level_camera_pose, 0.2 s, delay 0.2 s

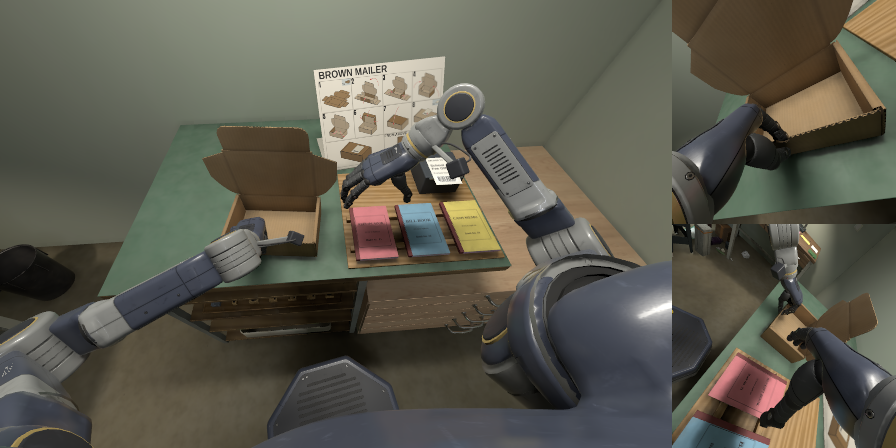R 91 426 365, 0 100 0, -100 0 -8, 96, tips 15 -21 118, 21 114 119, 4 115 120, -13 115 116, -28 113 96. L -183 554 323, -2 100 8, 25 8 -97, 0, tips 10 -40 123, 19 -50 125, 7 -54 125, -10 -43 56, -22 -42 51. Base. Head -14 54. Camera 1419, 0 81 58, 100 0 0
R523607341500600500400500492096t500500500i500500500m500500500r500500500l500500500 L454638331498600508525508403000t500500500i500500500m500500500r500500500l500500500 B500500500 E500500

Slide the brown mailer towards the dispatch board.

R523612342m500501499 L454631331498600508525508403004t501504500i502496500m501495500 E501500
